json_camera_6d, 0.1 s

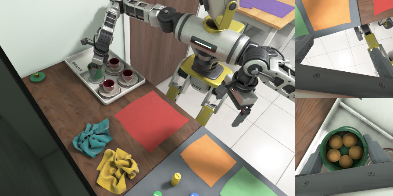R -273 -146 1003, -42 58 70, 4 -76 65, 73. L 279 40 678, -5 65 76, -21 -75 62, 110. Base. Camera 750, 5 -65 -76
{"right": {"position": [-0.273, -0.146, 1.003], "rotation": [-0.908, -0.302, -0.291, 0.044, -0.759, 0.649], "gripper": 0.073}, "left": {"position": [0.279, 0.040, 0.678], "rotation": [-0.976, 0.130, -0.173, -0.211, -0.752, 0.625], "gripper": 0.110}, "base": [0.000, 0.000, 0.000]}

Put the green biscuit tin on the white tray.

{"right": {"position": [-0.274, -0.143, 1.006], "rotation": [-0.908, -0.302, -0.291, 0.045, -0.759, 0.649], "gripper": 0.069}, "left": {"position": [0.279, 0.040, 0.678], "rotation": [-0.976, 0.130, -0.173, -0.211, -0.752, 0.625], "gripper": 0.110}, "base": [0.000, 0.000, 0.000]}
